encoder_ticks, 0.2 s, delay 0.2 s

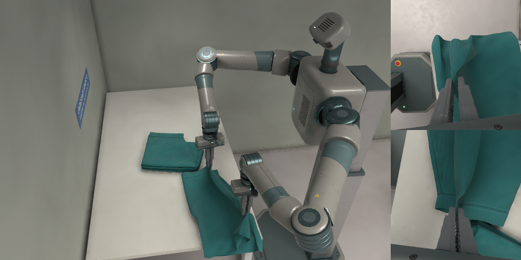R joints 90 21 -117 111 -101 65 -10, 504 -56 882, 0 0 -100, 98 22 0, 3. L joints 74 61 -94 139 71 -83 -4, 395 279 927, 0 0 -100, 99 12 0, 10. Torso joints 787. Base. Camera 653 1152 2007, -5 -80 -60, -100 7 -1
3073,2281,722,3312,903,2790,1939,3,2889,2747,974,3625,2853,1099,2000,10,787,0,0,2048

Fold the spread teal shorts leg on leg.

3050,2278,707,3315,872,2780,1949,2,2824,2743,943,3631,2763,1126,2025,5,787,0,0,2048
